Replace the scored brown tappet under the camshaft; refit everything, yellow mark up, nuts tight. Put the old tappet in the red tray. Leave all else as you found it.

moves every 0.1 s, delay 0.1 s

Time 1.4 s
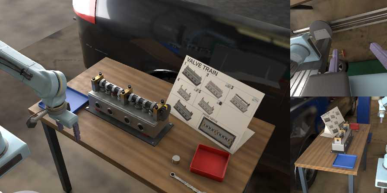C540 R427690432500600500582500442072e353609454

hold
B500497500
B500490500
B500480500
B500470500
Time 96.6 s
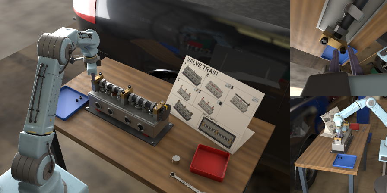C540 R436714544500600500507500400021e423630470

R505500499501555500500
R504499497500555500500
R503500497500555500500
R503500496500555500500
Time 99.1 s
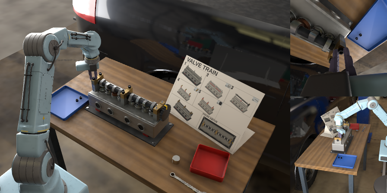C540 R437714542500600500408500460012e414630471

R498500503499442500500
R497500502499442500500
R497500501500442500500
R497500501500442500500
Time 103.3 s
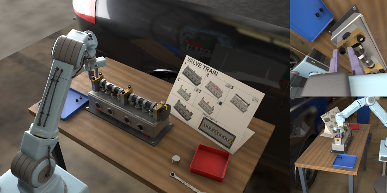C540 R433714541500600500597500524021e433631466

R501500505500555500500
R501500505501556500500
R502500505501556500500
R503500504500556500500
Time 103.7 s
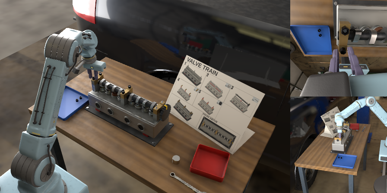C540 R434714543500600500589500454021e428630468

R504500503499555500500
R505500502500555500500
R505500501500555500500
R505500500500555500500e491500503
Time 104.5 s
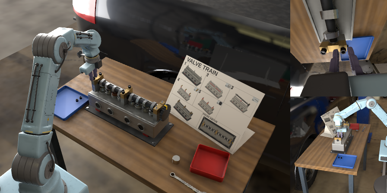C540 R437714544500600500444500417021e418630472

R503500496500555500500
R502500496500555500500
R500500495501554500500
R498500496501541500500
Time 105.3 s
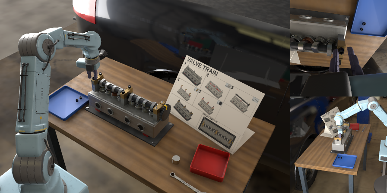C540 R438714541500600500404500529021e407630473

R499500501500499500479
hold
hold
R499500500500500500500
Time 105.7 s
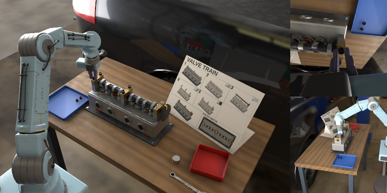C540 R438714541500600500404500529013e407630473

hold
hold
R500500500500498500500
R500500501500480500500
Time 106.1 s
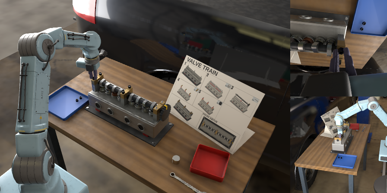C540 R438714541500600500404500529012e407630473

R500500503500457500500
R499500503499445500500
R499500503499443500500
R499500503499443500500e519500497
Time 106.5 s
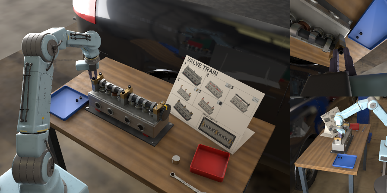C540 R437714542500600500406500466012e413630472

R498500503499443500500
R498500502500443500500
R497500502500442500500
R497500502499442500500
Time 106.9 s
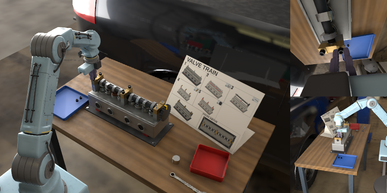C540 R437714543500600500456500410012e418630470

R497500501500443500500
R497500500500443500500
R498500500500445500500
R498500500500445500500
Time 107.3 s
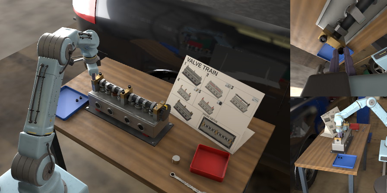C540 R435714543500600500549500413012e425630469

R498500499500444500500
R499499499500445500500
R499499499500445500500e516502496
R500499499500445500500
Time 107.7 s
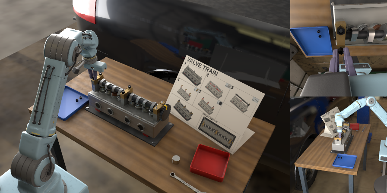C540 R435714542500600500595500467012e429630467

R500499499500445500500
R501499499500446500500
R501499499500447500500
R501499499500447500500
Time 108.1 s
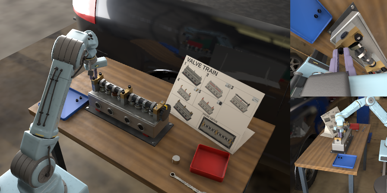C540 R435714541500600499583500556012e437631465

R501499500500448500500
R502499500500447500500
R502499501500447501500e517507498
R502499501500449501500
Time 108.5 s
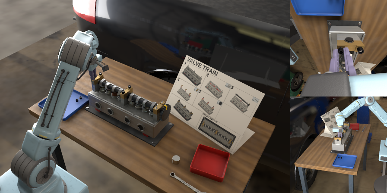C540 R436714540501600500527500596012e441633464

R501499501500465500500
R500499501500486500500
hold
hold
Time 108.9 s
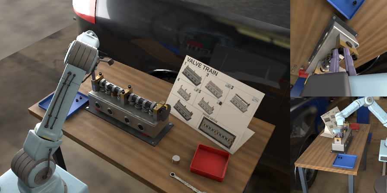C540 R437714540501600500477500597012e446635464

R499499501500501500510
R499499501500501500509
hold
hold
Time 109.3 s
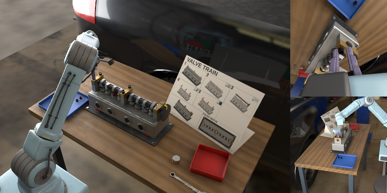C540 R437714540501600500477501597022e446635464

R499500501500502500500
R499500498501508500500
R499500497501519501500
R497500498500536501500
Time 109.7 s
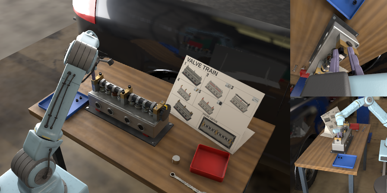C540 R436713540501600500481500598021e445634464

R496500500500548500500
R495500502500552499500
R496500502500553500500
R496500503501553500500e489497503
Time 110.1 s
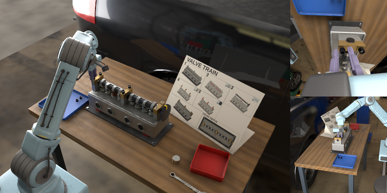C540 R435714540500600500553500585021e438631465

R497500503501553500500
R498500504500554500500
R499500505500554500500
R499500505500556500500
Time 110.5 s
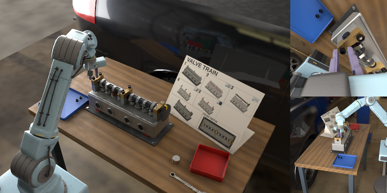C540 R434714541500600500598500520021e433630466

R500500505500555500500
R502500505500555500500
R503500504500556500500
R503500504500555500500
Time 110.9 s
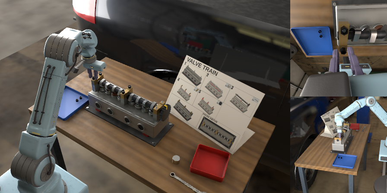C540 R434714543500600500586500449021e428630468

R503500503500555500500
R504501502500555500500
R505500500501555500500
R505500500501555500500
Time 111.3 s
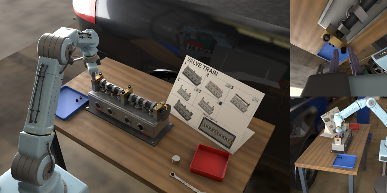C540 R435714545500600500520500402021e422630471

R505500499500556500500e491500502
R505501498500556500500
R505500497500555500500
R502499496500555500500
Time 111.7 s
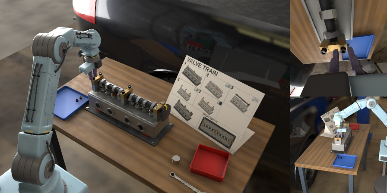C540 R438714544500600500432500426021e416630472

R502500495501555500500
R501501495501555500500
R500500495500552500500
R498500497500538500500
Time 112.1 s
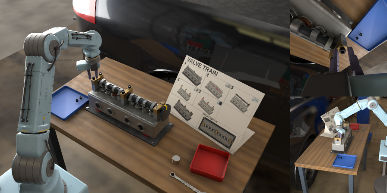C540 R438714542500600500400500490021e411630472

R497500499500521500500
R498500500500509500500
hold
hold
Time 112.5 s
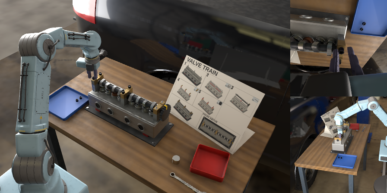C540 R438714541500600500404500529021e407630473

R499500500500500500479
hold
hold
hold
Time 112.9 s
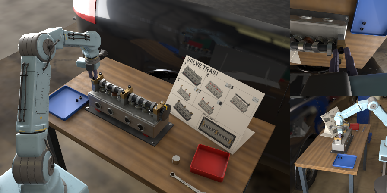C540 R438714541500600500404500529013e407630473

hold
hold
R499500500500496500500
R500500501500475500500
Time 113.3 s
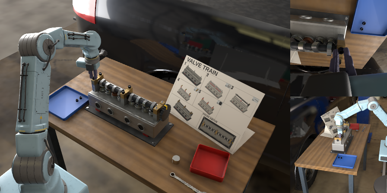C540 R438714541500600500404500529012e407630473

R500500502500454500500
R499500503500444500500
R499500503500442500500
R498500503500443500500
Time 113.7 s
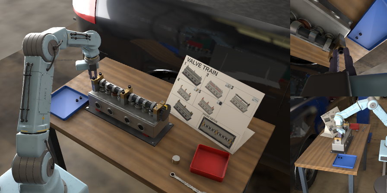C540 R437714542500600500404500472012e412630472

R498500502499443500500e518500497
R498500502499443500500
R498500502500443500500
R498500501500443500500
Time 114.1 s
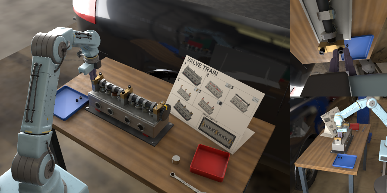C540 R436714543500600500459500409012e419630470

R498500501500444500500
R498500501500445499500
R498500500500445499500
R498500500500445500500
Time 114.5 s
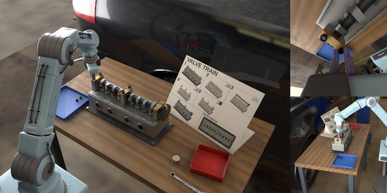C540 R435714543500600500542500409012e424630469

R499500500500445500500
R499500500500445500500
R500500500500445500500
R500500500500446500500e516503496
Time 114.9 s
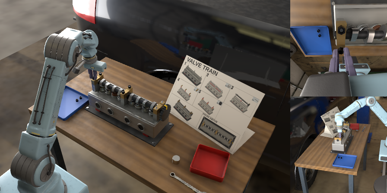C540 R435714542500600499598500479012e431630467

R500500500500445500500
R500500500501445500500
R501500500501446500500
R501500500500447500500
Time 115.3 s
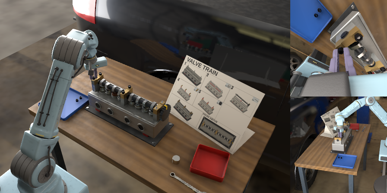C540 R435713541500600499587500549012e436631466

R501500500500447500500
R501500501500447501500
R501501501500448501500
R501501501500450501500e516508499
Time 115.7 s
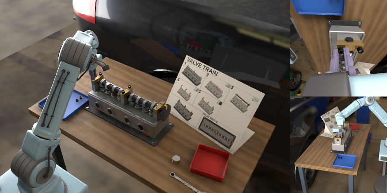C540 R436713540501600500516500599012e443633464

R500501501500468501500
R499501501500487500500
hold
hold
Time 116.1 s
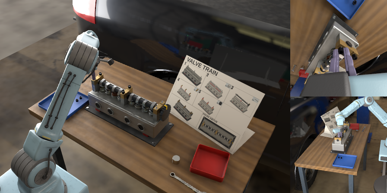C540 R437713540501600500476500597012e446635464

R498501501500501501510
R498501501500501501509
hold
hold
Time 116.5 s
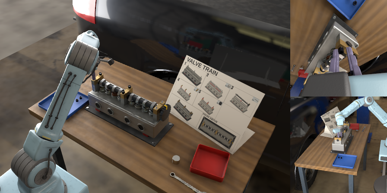C540 R437713540500600500477500597022e446635464

R499501501500501500500
R499501499500506500500
R499501498500513500500
R497500498500529500500
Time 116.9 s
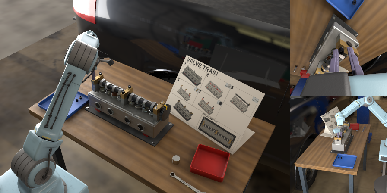C540 R436714540500600500486500599021e445634464

R496500499500544500500
R495500500501552500500
R496500502501552500500
R496500503500553500500
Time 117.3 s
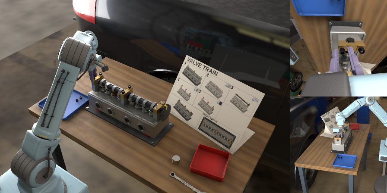C540 R435714540500600500554500584021e439631464

R496500504500553500500
R497500504500553500500e489498504
R498500504501554500500
R500501505500555500500
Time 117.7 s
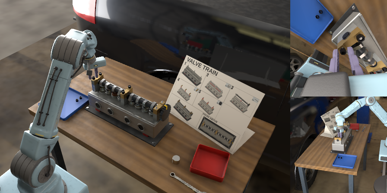C540 R434714542500600500598500518021e434630466

R500500505500556500500
R501500505500556500500
R503499504500556500500
R503500504500555500500
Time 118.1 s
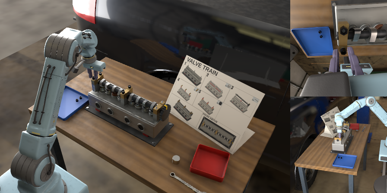C540 R434714544500600500579500439021e427630469

R504500503500555500500
R504500502500556500500
R505500501500555500500
R505500500501555500500
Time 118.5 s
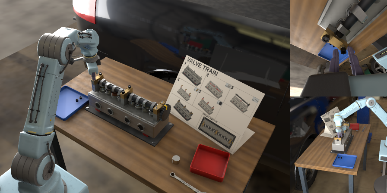C540 R436714545500600500508500400021e422630471

R505500499501555500500e490500502
R504500498500554500500e491501502
R504501498500555500500
R503501497500555500500
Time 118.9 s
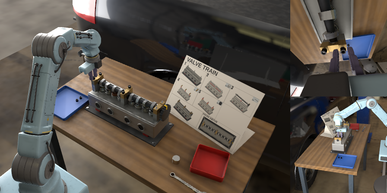C540 R438714544500600500431500427021e417630472

R503500496500555500500
R502500495500555500500
R501500494501556500500
R499500496501544500500
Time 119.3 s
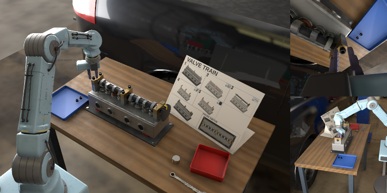C540 R438714542500600500400500503021e410630472

R497500499500527500500
R497500500500513500500
hold
hold
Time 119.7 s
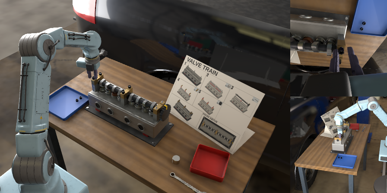C540 R438714542500600500404500529021e407631473

R499500500
R499500500500500500479
hold
hold
hold
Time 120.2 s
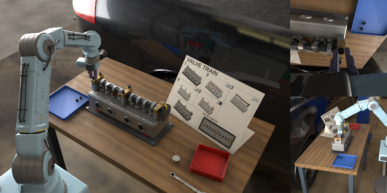C540 R438714541500600500404500529013e407630473

hold
hold
hold
R500500501500485500500
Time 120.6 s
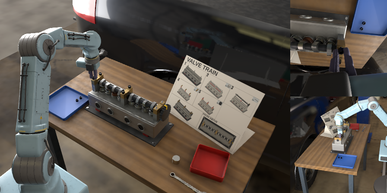C540 R438714542500600500404500529012e407630473

R500500502500462500500
R500500503499447500500
R499500503499443500500
R499500503500443500500
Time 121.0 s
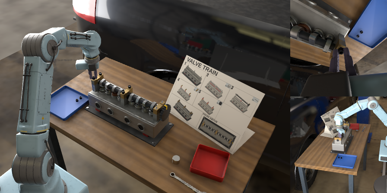C540 R438714542500600500402500482012e411630472

R499500502500443500500e518499497
R498500502499443500500
R498500502499443500500
R498500502500443499500
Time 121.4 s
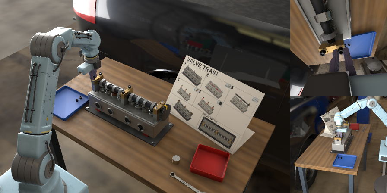C540 R437714543500600500450500413012e418630471

R498500501500443500500
R498500501500444500500
R498500500500443499500
R499500500500443499500
